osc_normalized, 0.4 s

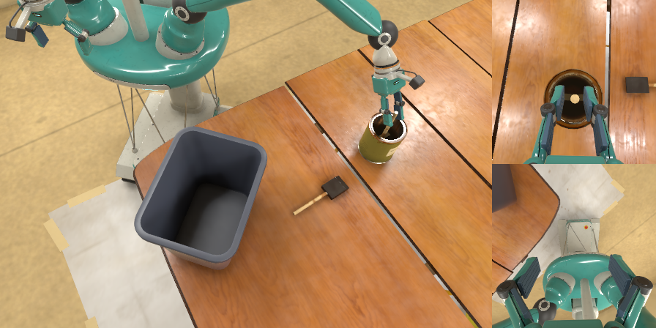R 436 45 1178, 0 0 -100, 0 -100 0, 96. L 253 838 927, 41 41 -82, 71 -70 0, 29. Camera 961 586 1796, -47 -12 -88, -24 97 0

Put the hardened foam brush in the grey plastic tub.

[0.000, 0.000, 0.000, 0.000, 0.000, 0.000, -1.00, 0.000, 0.005, 0.002, 0.000, 0.000, 0.000, 1.00]
